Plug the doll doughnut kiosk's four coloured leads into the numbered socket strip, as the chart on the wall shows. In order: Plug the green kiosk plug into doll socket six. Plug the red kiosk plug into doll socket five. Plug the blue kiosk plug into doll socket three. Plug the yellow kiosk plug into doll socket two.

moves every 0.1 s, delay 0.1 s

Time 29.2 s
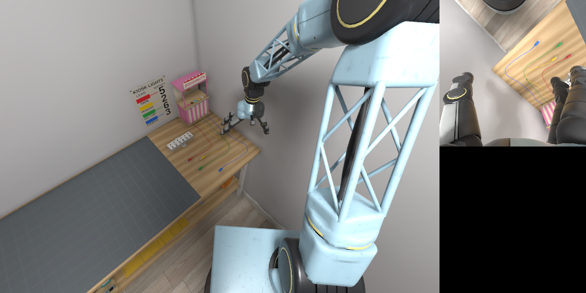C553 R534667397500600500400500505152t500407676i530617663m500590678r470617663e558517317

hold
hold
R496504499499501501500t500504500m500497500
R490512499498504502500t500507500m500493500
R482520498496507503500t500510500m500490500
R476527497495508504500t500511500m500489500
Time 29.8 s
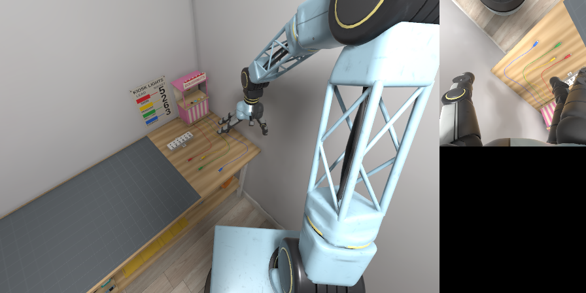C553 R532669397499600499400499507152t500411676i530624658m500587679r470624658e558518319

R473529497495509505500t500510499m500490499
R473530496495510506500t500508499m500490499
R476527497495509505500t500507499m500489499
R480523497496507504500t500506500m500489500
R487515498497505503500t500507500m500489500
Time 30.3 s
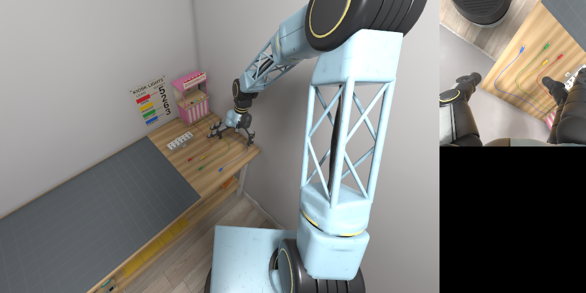C553 R519684395490599490403493523122t500425676i530624658m500570678r470624658e556527332

Rt500507500m500489500
Rt500508500m500488500
R500499500t500509500m500488500
Rt500509500m500488498
Rt500509500m500488492
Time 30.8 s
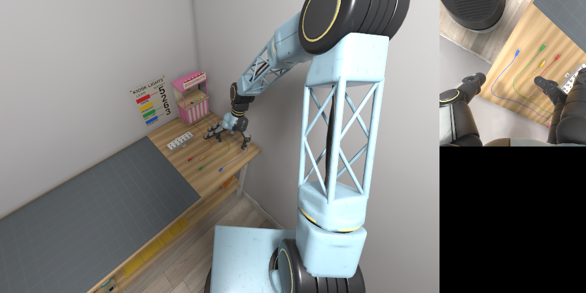C553 R516687394487598488404491528096t500434676i530624658m500553678r470624658e556530335

Rt500509500m500488487
Rt500509500m500489485
Rt500509500m500490490
Rt500510497m500490495
Rt500511492m500490498
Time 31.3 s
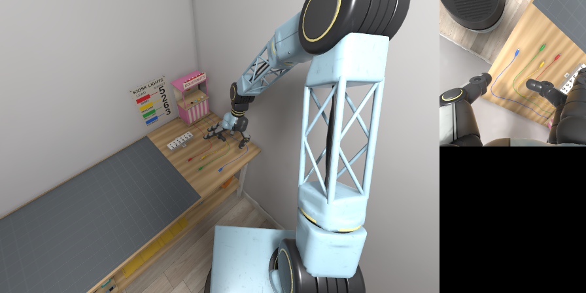C553 R516687394487598488404491528065t500446676i530624658m500534662r470624658e556530335

R498502499500500501500t500512487m500494499
R495505498499501501500t500511484m500494499
R492508497497502502500t500510488m500496500e494506506
R488511497496504503500t500509493e491508509
R484514496496505504500t500507498m500498500e491510512
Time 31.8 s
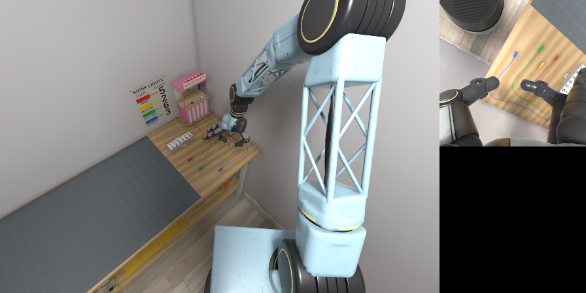C553 R514689393486598486405490529036t500464660i530624658m500524660r470624658e555531337

R481518495495505505500t500506501e490513514
R478520494494506505500t500505501e487516516
R476523494494507505500t500503501e485519517
R474524494494508506500t500502499i500500499m500496498r500500499e484520517
R473527494493509506500t500501500i500501499m500499500r500501499e482522518
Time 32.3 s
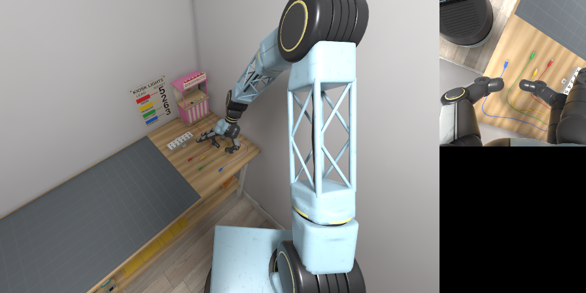C553 R504698390477595479409487540026t500472658i530624658m500522660r470624658e548538344

R472527495493510506500t500504500e481523518
R472528496494510505500t500503499i500502498m500497499r500502498e480524517
R473529496495509505500t500501500i500503497m500501500r500503497e479525516
R474529497495509505500t500501500i500504496r500504496e478525515
R476528498496510504500e478525513
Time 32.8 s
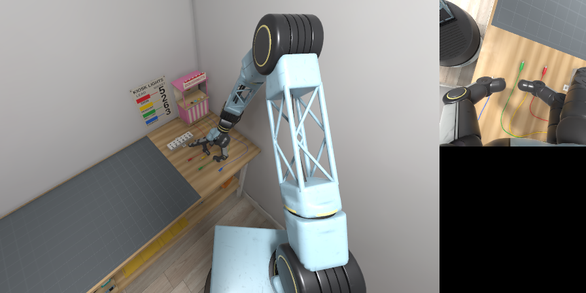C553 R489713388464589473419485556020t500475657i530621660m500519659r470621660e537550353

R478527498496510503500e479524511
R480526499497509503500e480523510
R483524500498508503500e482521508
R485522500499507502500e484518506
R488519500499506502500e486516505
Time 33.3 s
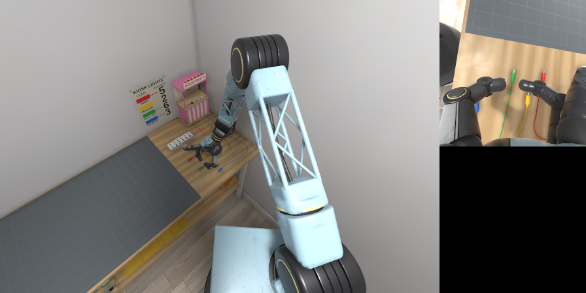C553 R478727387455585473429485569022t500476658i530621660m500521659r470622660e526563358

R490515501499505501500e488514504
R493513501500504501500e491511503
R495508501500503501500e495507502
R498504500e497503501
hold
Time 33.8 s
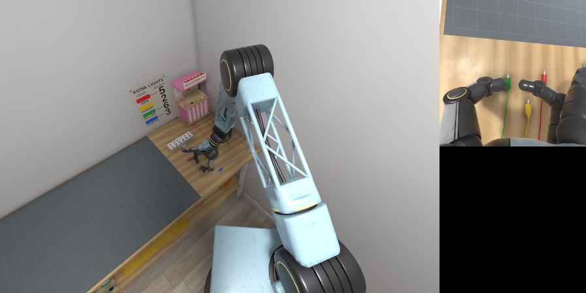C553 R473734387452584475436485575022t500476658i530622660m500521659r470622660e520569360

hold
hold
hold
R501501499
R502503499
R502504499
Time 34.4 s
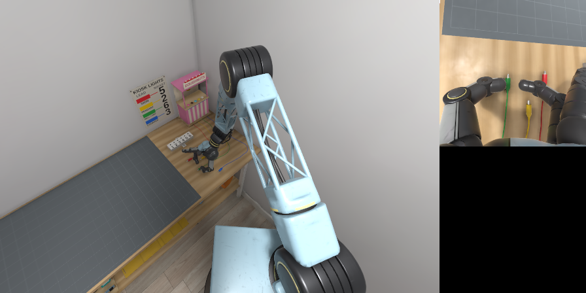C553 R473735387451584475436485575022t500476658i530622660m500521659r470622660e520570360

R503505499500499500500
R503505499
R502506499
R500506500
R500506500
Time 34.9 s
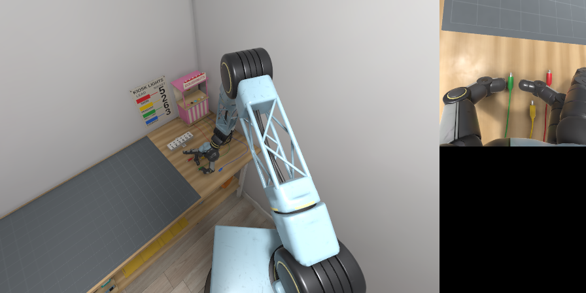C553 R474738386452584475435485575022t500476658i530622660m500521659r470622660e520572361

R500505500
R500504500
R500504500
R500504500
R500499500
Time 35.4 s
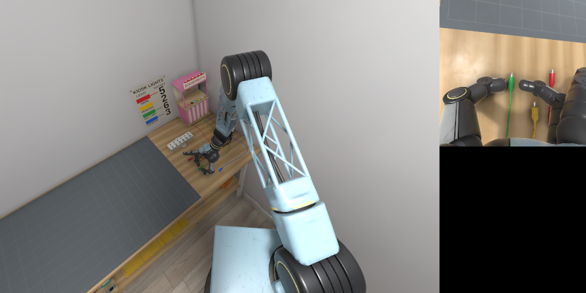C553 R474740386452584474435485575021t500476657i530622660m500521659r470622660e520574362

R500499501
hold
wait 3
Rt500503501i500503497m500498501r500503497
Rt500505500m500496500
hold
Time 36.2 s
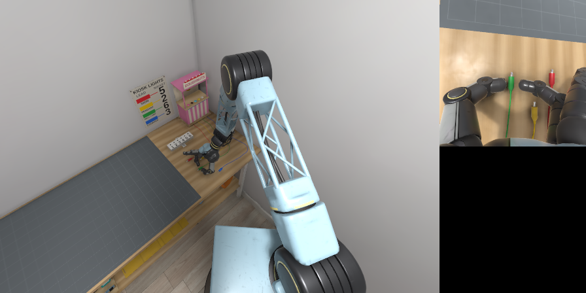C553 R474740386452584475435485575021t500476658i530621660m500521660r470621660e521574362

R500501500t500504500m500495500
Rt500503500m500495500
Rt500503500
Rt500503500m500495500
Rt500504500m500495500
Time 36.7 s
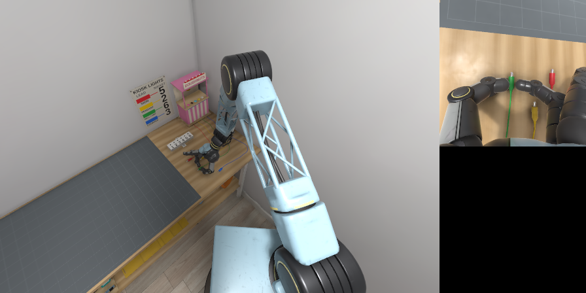C553 R474740386452584475435485575009t500482658i530621661m500514660r470621661e521574362

Rt500504500m500495500
Rt500499500m500499500
R500500500t500503497i500503498m500493495r500503498
Rt500508495i500499501m500486491r500499501
Rt500512492i500495504m500480487r500495504
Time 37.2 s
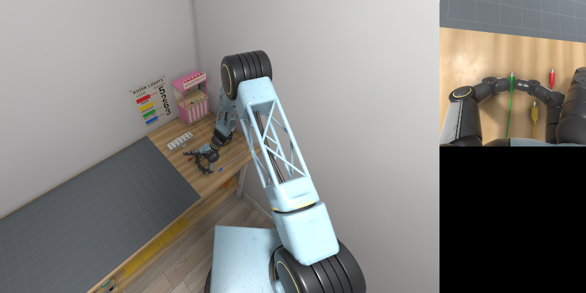C553 R474740386452584475435485575005t500484658i530621660m500511660r470621660e521574362

Rt500510494i500492506m500485490r500492506
Rt500507496i500492506m500489494r500492506
Rt500506497i500492506m500490495r500492506
R500497500i500492505r500492505
R499490501501500499500i500492505r500492505
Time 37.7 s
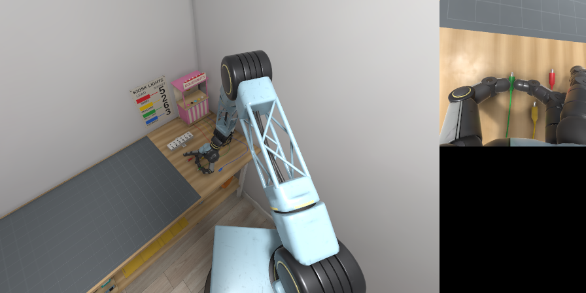C553 R474740386452584475435485575004t500484658i530613667m500511660r470613667e521574362

R497481505503500496500t500508496m500488493
R494475510507501491500t500507496i500493504m500489494r500493504
R490473516510501487500r500494503
R487474523511501484500t500508495i500495503m500487492r500494503
R483476529511501484500t500510494i500497502m500484490r500496502e457482466
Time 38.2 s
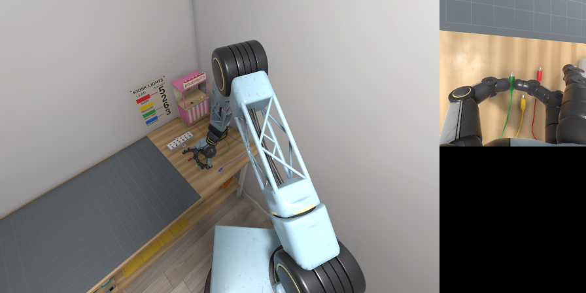C553 R472731391460590483435486574004t500484658i530602673m500511660r470602673e513564354

R481479533512501483500t500511493i500498501m500482489r500496502e460490470
R481483536512501483500t500513492i500499500m500481487e457498471
R480486537513501483500m500480487r500497501e452506471
R479490537513501483500i500499500e450515473
R480492539513501483500i500497501r500498501e450522474
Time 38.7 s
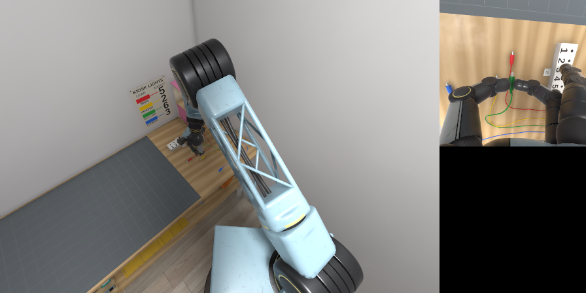C553 R463721408487599502432489573004t500484658i530599675m500511660r470596676e492560339

R481494540513501483500e446532473
R481497540514501483500e444542472
R480499539514501482500
R481502540514501482500
R483506540513501483500e463562487
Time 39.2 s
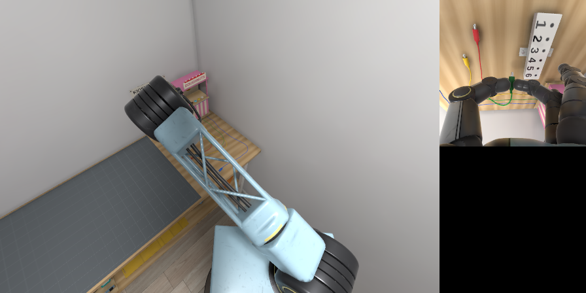C553 R454718428515596524431493572004t500484658i530596676m500511660r470595677e467577326

R486512539513501483500e476563497
R490515535514500483500e482563500
R494519527514500483500e483566496
R497519519513500484500e487560494
R500517511511500487500
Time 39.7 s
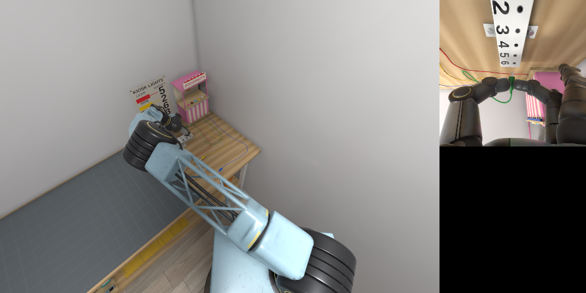C553 R448723447541581542431497572004t500484658i530596676m500511660r470595677e455608324

R502511506508500491500
R502506502
Ri500498501m500481488
Rt500509495i500497501m500486492r500498500
Rt500506496m500490495
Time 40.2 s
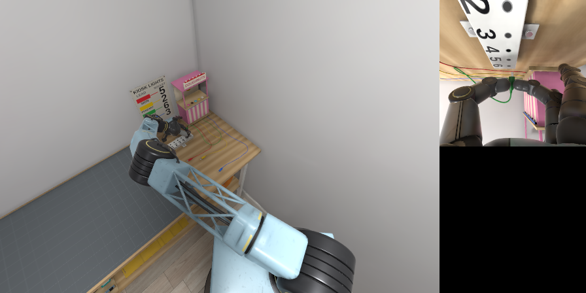C553 R448728450551570550431498573004t500484658i530596676m500511660r470595677e453623323

R500500499r500499500
Rt500507496i500501500m500490494r500501500
R502504498m500489494
R504508497m500489493r500501500
R504510497
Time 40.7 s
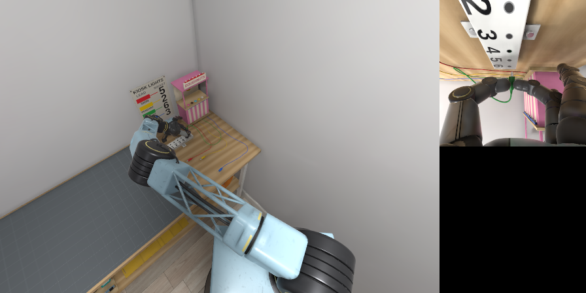C553 R448729450551570551431498572004t500484658i530594677m500511661r470594677e453623322

R502507499
R501504500
R500502500
R500501500498500502500
R500500500496500505500
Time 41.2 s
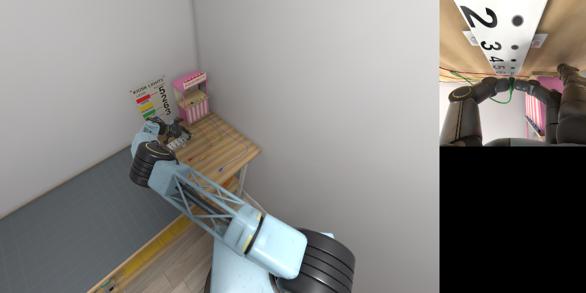C553 R449732449551570551431498572004t500484658i530594677m500511660r470594677e452625322

R500499500494500508500t500510495m500486492
R499499499493499508500t500511494m500483490
R498499498493499508500t500513492m500481488
R498500498494500508500t500514491m500479486
R499500499496500506500t500515490m500477484
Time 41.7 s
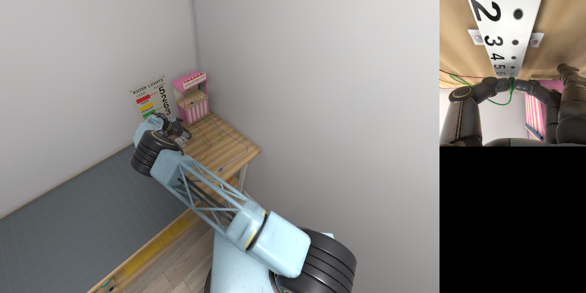C553 R449732449543579544431498572004t500484658i530594677m500511661r470594677e456616327

Rt500516490m500476484
Rt500515491m500478486
Rt500516490m500476484
Rm500476483
hold
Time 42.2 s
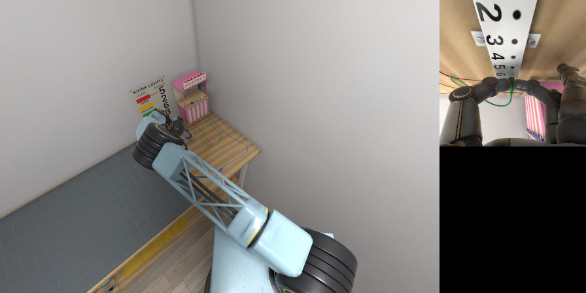C553 R449732449538583541431497572004t500484659i530594677m500511661r470594677e458612330

R499502499
R499503499
R499505499
R500506499
R500506500
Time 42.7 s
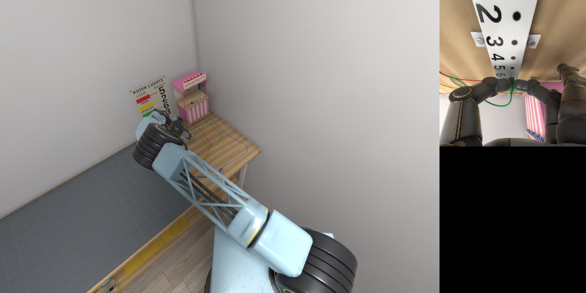C553 R448733448538583541431496572004t500484659i530594677m500511661r470594677e458613330

R500507500
R500507500
R500508500
R501508500
R501507500
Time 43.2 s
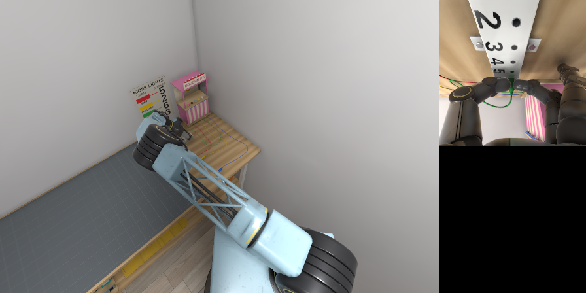C553 R448734448538583541431497572004t500484659i530594677m500511661r470594677e458614330

R501504500
R501502500
R501501500
hold
hold
R501500500
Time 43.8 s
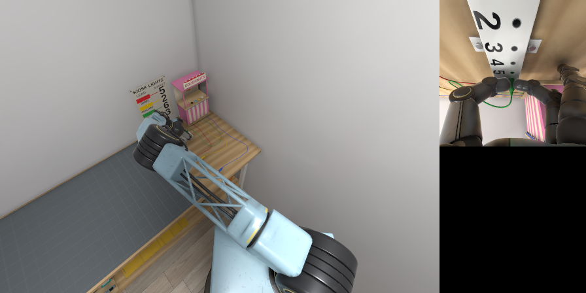C553 R448734448538583541431497572004t500484659i530594677m500511661r470594677e458614330

R501499500
hold
Rt500515490m500478485
Rt500511492i500498501m500483489r500498501
Rt500508495i500497501m500488493r500497501
Ri500498500r500498500
Ri500500499r500500499
R501498500t500509494i500502499m500487492r500502499
Rt500508495m500488493
Rt500509494m500487492r500502500
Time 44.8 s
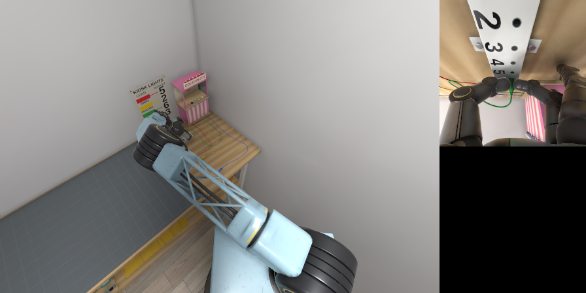C553 R448734448538583541431497572004t500484659i530593676m500511661r470593677e459614330

R501498500t500510493m500484490r500501500
Rt500512493m500482489
Rt500513491m500480487
R500499500t500514491m500479486
hold
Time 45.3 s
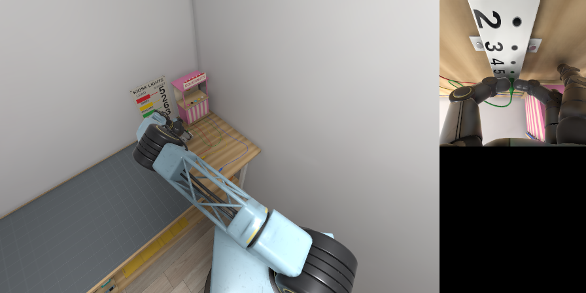C553 R449734448538583541431497572004t500484659i530594676m500511661r470595676e459614330

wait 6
Rt500510494m500485491
Rt500503499m500495498
Rt500499500m500501500
hold
R501500500t500499500m500502500
Rt500498500m500502500
Rt500496500m500504500
Rt500493499i500511494m500508499r500511494
